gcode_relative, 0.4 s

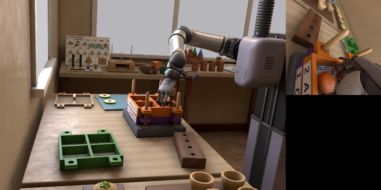R 499 126 86, 0 0 -100, 67 74 0, 32, tips 13 8 105, 12 70 105, 5 37 61, -8 34 54. Base. Camera 857 1185 420, -23 -94 -25, -97 22 7

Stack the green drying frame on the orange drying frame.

G91 G1 X0.3 Y0.3 Z12.6 A0.0 B0.0 C0.0 S32.5
M100 (ring) 0.0 0.0 1.1
